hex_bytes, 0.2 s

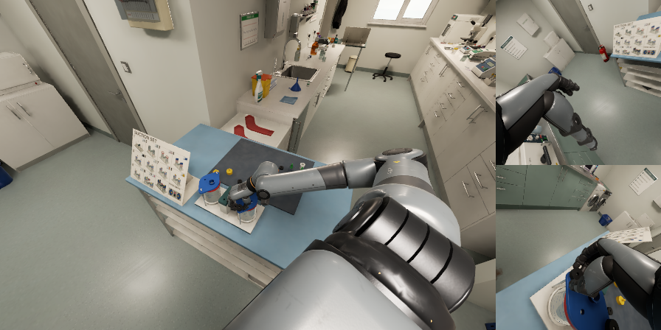R -35 657 408, 1 100 -1, -100 1 8, 22, tips 17 27 124, 25 67 125, 6 64 124, -13 40 66. L -577 225 -126, 0 100 0, 62 0 -79, 96, tips 17 13 122, 29 -106 123, 6 -107 125, -18 -107 121. Base. Head -38 45. Camera 825, 0 71 71, 100 0 0

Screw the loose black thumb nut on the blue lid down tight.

8148158057F27FFB94F4D80187A7D97F27C37EB8007CC7EA8047F67E2800800800800800800000800800800800800800800800800800800800800800800800800
